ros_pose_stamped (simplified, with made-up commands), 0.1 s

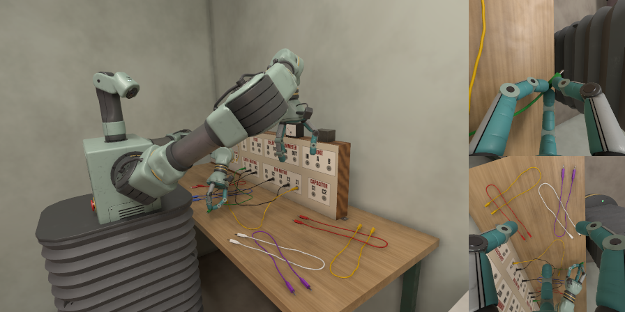R 448 -338 1151, 5 -5 -100, -74 67 -7, 95, tips 0 -56 146, 48 28 147, -47 28 147. L 343 24 877, -51 -36 -78, -64 -45 63, 6, tips 0 17 147, 8 -1 142, -8 -1 142. Base. Camera -70 -883 1330, 49 84 -24, 85 -52 -6
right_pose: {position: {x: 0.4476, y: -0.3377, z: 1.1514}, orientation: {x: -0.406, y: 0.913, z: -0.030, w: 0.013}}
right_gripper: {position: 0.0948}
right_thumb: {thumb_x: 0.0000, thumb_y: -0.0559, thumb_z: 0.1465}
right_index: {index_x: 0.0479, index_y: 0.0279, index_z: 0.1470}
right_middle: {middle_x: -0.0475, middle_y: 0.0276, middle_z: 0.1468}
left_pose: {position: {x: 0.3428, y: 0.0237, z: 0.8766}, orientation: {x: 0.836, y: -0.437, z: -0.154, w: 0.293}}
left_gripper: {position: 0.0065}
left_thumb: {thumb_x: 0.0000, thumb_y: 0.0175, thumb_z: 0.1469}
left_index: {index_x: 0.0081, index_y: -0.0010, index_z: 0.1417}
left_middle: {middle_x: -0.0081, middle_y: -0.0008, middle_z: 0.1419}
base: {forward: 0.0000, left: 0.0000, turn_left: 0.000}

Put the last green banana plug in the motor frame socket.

right_pose: {position: {x: 0.4476, y: -0.3380, z: 1.1512}, orientation: {x: -0.406, y: 0.913, z: -0.030, w: 0.013}}
right_gripper: {position: 0.0951}
right_thumb: {thumb_x: 0.0000, thumb_y: -0.0563, thumb_z: 0.1465}
right_index: {index_x: 0.0478, index_y: 0.0279, index_z: 0.1469}
right_middle: {middle_x: -0.0482, middle_y: 0.0276, middle_z: 0.1467}
left_pose: {position: {x: 0.3595, y: 0.0308, z: 0.8983}, orientation: {x: 0.879, y: -0.343, z: -0.122, w: 0.308}}
left_gripper: {position: 0.0000}
left_thumb: {thumb_x: 0.0000, thumb_y: 0.0168, thumb_z: 0.1467}
left_index: {index_x: -0.0028, index_y: 0.0002, index_z: 0.1359}
left_middle: {middle_x: 0.0022, middle_y: 0.0000, middle_z: 0.1366}
